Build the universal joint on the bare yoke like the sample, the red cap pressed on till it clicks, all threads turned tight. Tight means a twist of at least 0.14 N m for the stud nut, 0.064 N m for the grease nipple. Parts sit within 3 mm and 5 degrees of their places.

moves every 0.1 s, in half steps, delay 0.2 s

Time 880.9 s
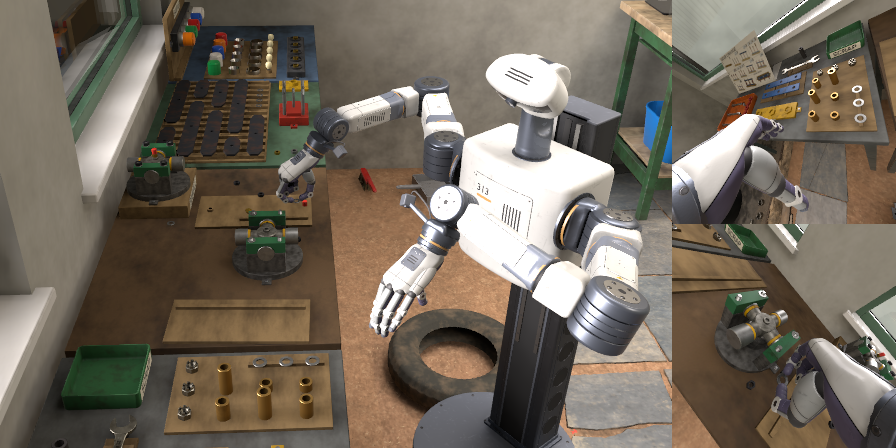C532 R471743670499600500409499458007t518531607i518561608m507545563r490543556l478542551e561693728 L526716521500600500579500561096t515512623i521394624m504394625r487393622l472396602e601680475

R467512465500488500500
R483514481
R494512494
hold
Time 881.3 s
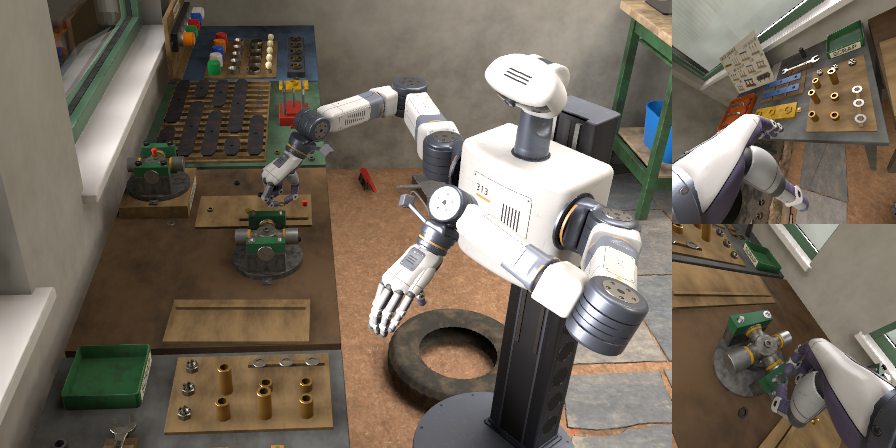C532 R461742661500600500416500446007t518531607i518561608m507545563r490543556l478542551e546693726 L526716521500600500579500561096t515512623i521394624m504394625r487393622l472396602e601680475

R500502500498500500500
hold
hold
hold
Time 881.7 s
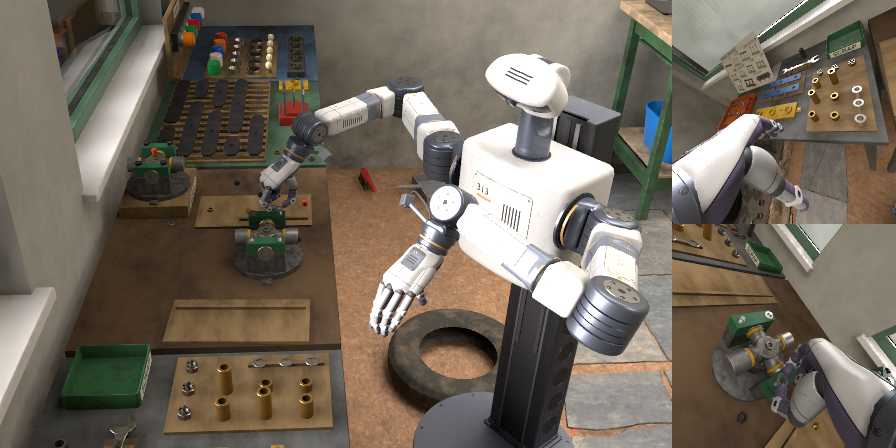C532 R461743660500600500416500446007t518531607i518561608m507545563r490543556l478542551e544693726 L526716521500600500579500561096t515512623i521394624m504394625r487393622l472396602e601680475

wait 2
R502504502
R502508504502500498500t499504498e498508500
R502512502e498506500
R500512500
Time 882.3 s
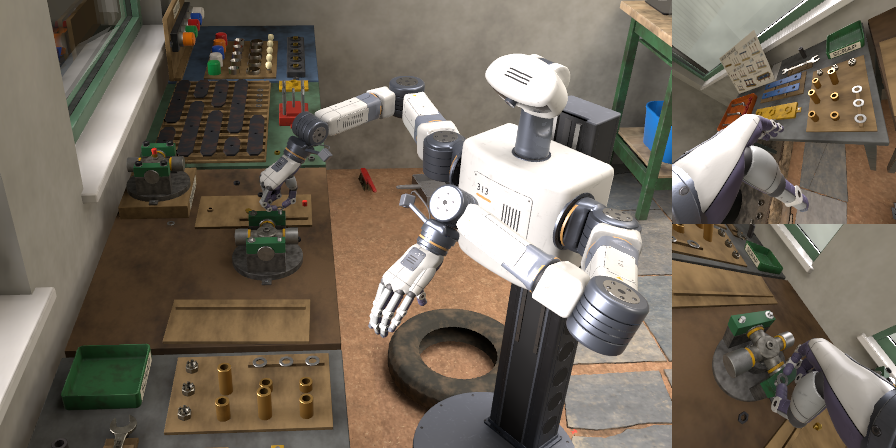C532 R461744660500600500416500446007t518531607i518561608m507545563r490543556l478542551e545693726 L526716521500600500579500561096t515512623i521394624m504394625r487393622l472396602e601680475

hold
hold
hold
R500504500
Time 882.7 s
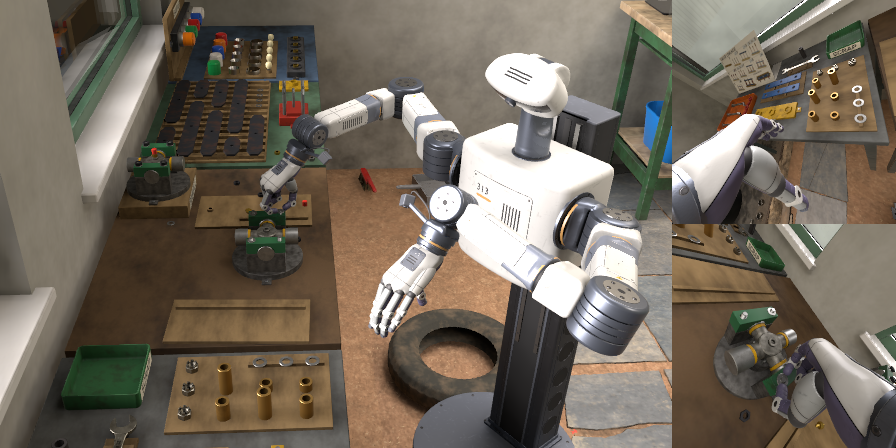C532 R461745660501600500416501446007t517531607i518561608m507545563r490543556l478542551e544694726 L526716521500600500579500561096t515512623i521394624m504394625r487393622l472396602e601680475

R500508500
R500508500
hold
hold
Rt499503498i501495498
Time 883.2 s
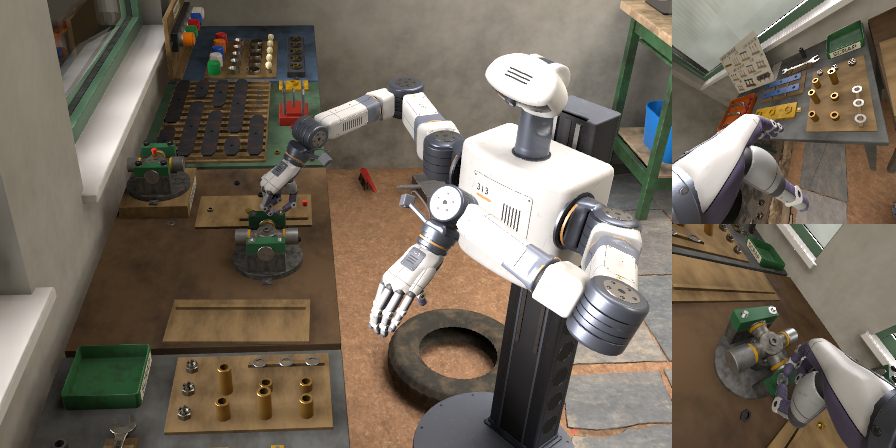C532 R461747660501600500416501446007t517531607i518561608m507545563r490543556l478542551e544693726 L526716521500600500579500561096t515512623i521394624m504394625r487393622l472396602e601680475

Rt500501499i500498499
Rt500499500i500501500
Rt500496501i500503500
Rt499494501i499506500
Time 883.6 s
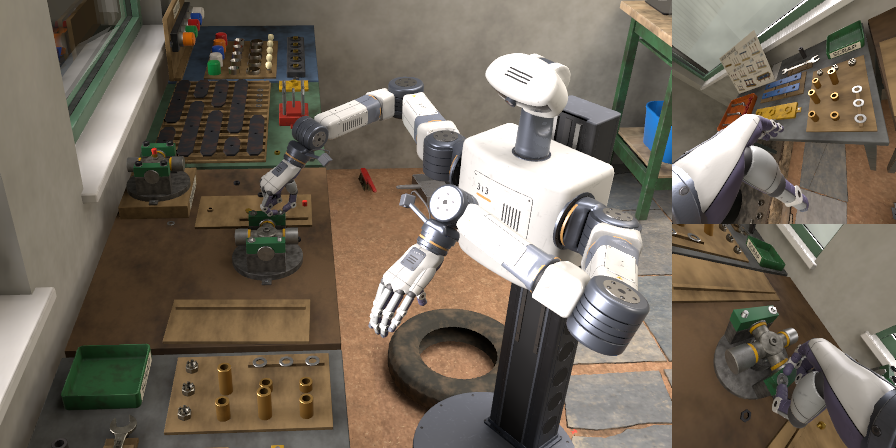C532 R461747660501600500416501446007t517531607i518561608m507545563r490543556l478542551e544693726 L526716521500600500579500561096t515512623i521394624m504394625r487393622l472396602e601680475

Rt500496500i499505500
Rt500497500
hold
hold
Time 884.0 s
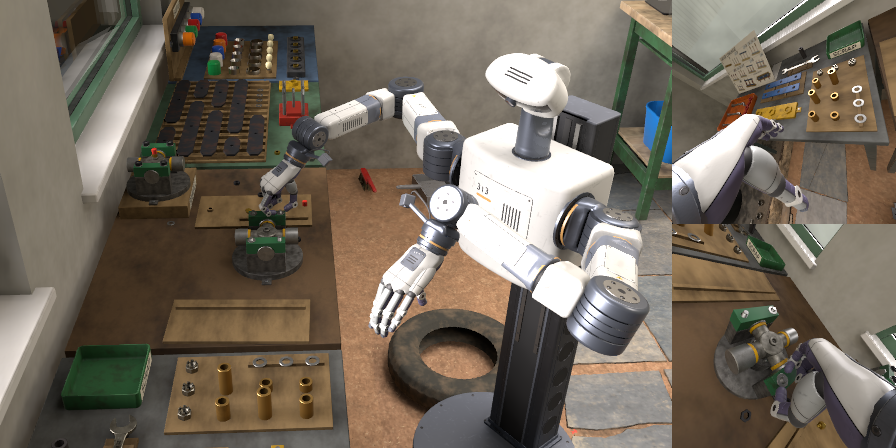C532 R461747660501600500416501446014t517526607i517566608m507545563r490543556l478542551e544693726 L526716521500600500579500561096t515512623i521394624m504394625r487393622l472396602e601680475

hold
R500492500t500499499i500503500m500499505r500498504l500499504
R498482502m500498507l500499503
R484476505502502502500m500499507r500498506l501498505
R467478512504504502500m500500506l500500503
R440494519506508504500i500499500r500500504l500500503
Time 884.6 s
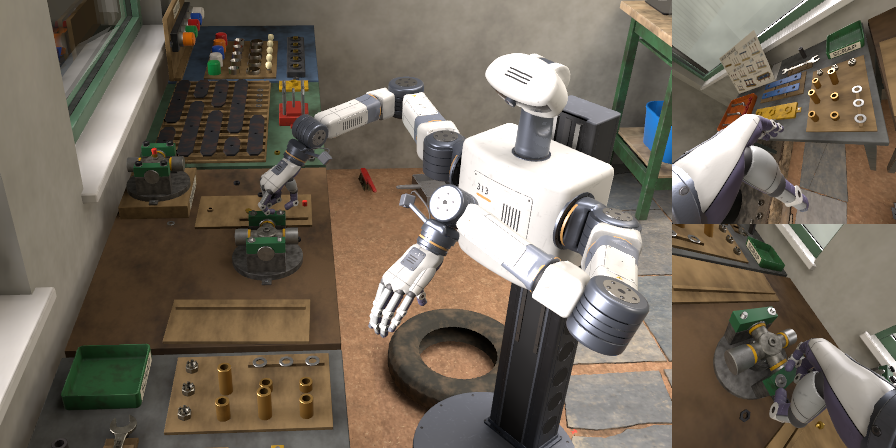C532 R461745661500600500416501446017t517525606i517569607m507543567r490541559l478541553e544693726 L526716521500600500579500561096t515512623i521394624m504394625r487393622l472396602e601680475

R415512530510510505500r500500502l500500502
R401524535512512507500m499500501r500500502e435508481
R397528534512514507500r500500502l501500501
R395528536512514507500l501500501
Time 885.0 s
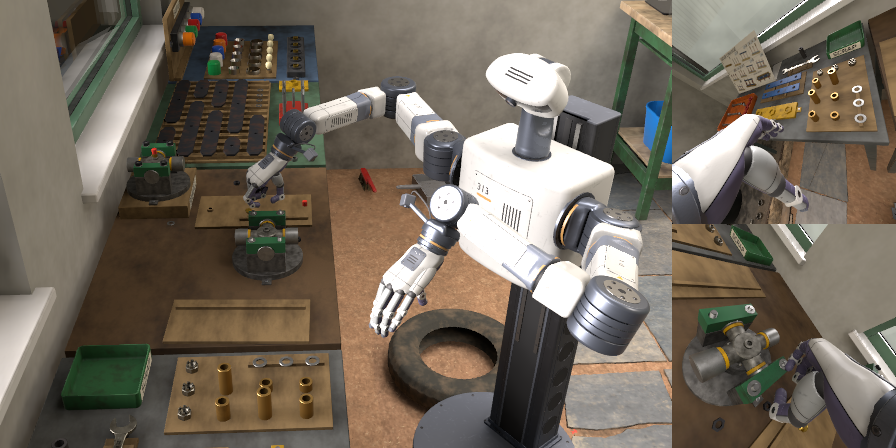C532 R449743665498600505413501450017t517525606i517569607m507543573r490541564l478540557e537693724 L526716521500600500579500561096t515512623i521394624m504394625r487393622l472396602e601680475

R395528538513514507500
R393528538513514507500l500499501
R391530536513514507500
R393530536513514507500
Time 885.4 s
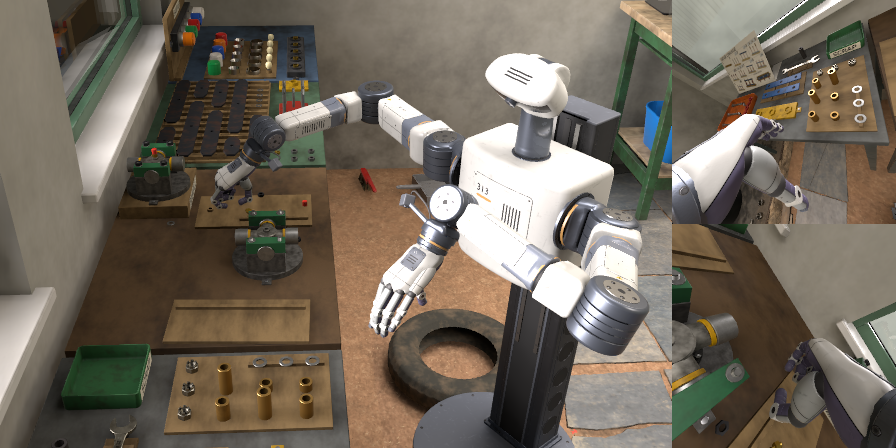C532 R427749673495599514409501459016t517525606i517569607m506543574r490541566l479540559e522694718 L526716521500600500579500561096t515512623i521394624m504394625r487393622l472396602e601680475

R397528536513514507500
R395528536513514507500
R397528534515512507500
R409530531514510505500
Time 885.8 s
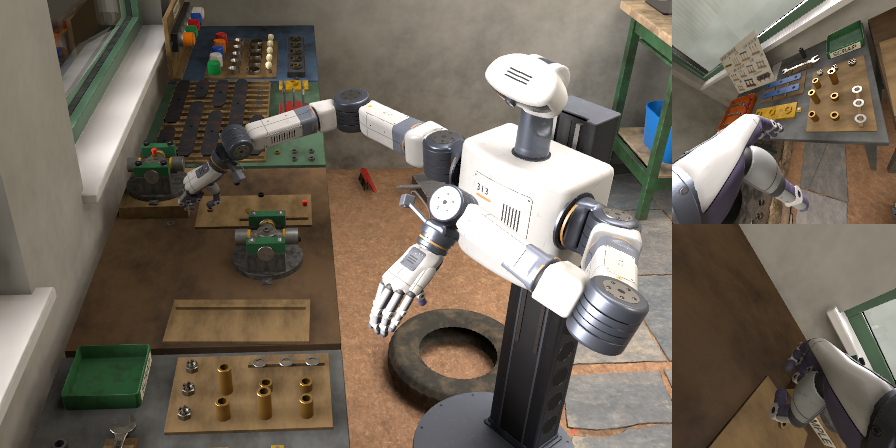C532 R404755681493597523405501469016t517525606i517569607m506543574r490541566l478539559e506696708 L526716521500600500579500561096t515512623i521394624m504394625r487393622l472396602e601680475

R428532525510508505500
R457528515506506504500
R481518507
R496508504
